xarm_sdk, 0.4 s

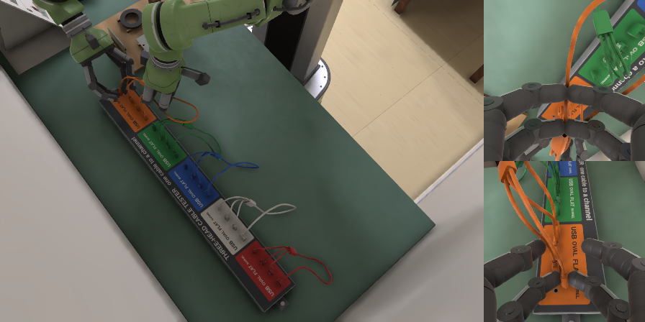R 613 -66 76, 17 76 -62, 97 -22 -2, 33, tips 18 -25 146, 18 24 146, -18 10 147, -18 -10 148. L 576 39 129, 5 -15 -99, 94 35 0, 0, tips 18 9 132, 18 -5 132, -18 -6 132, -18 7 132. Base. Camera 885 431 980, -32 -17 -93, -61 79 6
right.set_servo_cartesian([612.6, -65.7, 76.4, -178.5, -51.3, 75.9])
right.set_gripper_position(222)
right.move_thumb(18.5, -24.8, 146.5)
right.move_index(18.4, 24.2, 146.4)
right.move_middle(-18.4, 9.9, 147.0)
right.move_ring(-18.4, -10.2, 147.5)
left.set_servo_cartesian([575.8, 39.5, 128.5, -180.0, 9.0, 110.2])
left.set_gripper_position(0)
left.move_thumb(18.1, 8.5, 131.6)
left.move_index(18.4, -4.9, 131.9)
left.move_middle(-18.4, -6.1, 131.6)
left.move_ring(-18.4, 7.2, 131.6)
base.move(0.0, 0.0, 0.0)

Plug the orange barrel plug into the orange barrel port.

right.set_servo_cartesian([608.0, -67.4, 77.2, -178.6, -54.9, 76.0])
right.set_gripper_position(221)
right.move_thumb(18.4, -25.2, 146.5)
right.move_index(18.4, 24.1, 146.5)
right.move_middle(-18.4, -5.5, 140.6)
right.move_ring(-18.4, 5.1, 140.2)
left.set_servo_cartesian([575.7, 39.3, 128.6, -180.0, 9.0, 110.2])
left.move_thumb(18.1, -6.5, 120.7)
left.move_index(18.4, 17.1, 114.9)
left.move_middle(-18.4, 15.8, 115.6)
left.move_ring(-18.4, -13.3, 116.2)
base.move(-0.1, -0.2, 0.0)
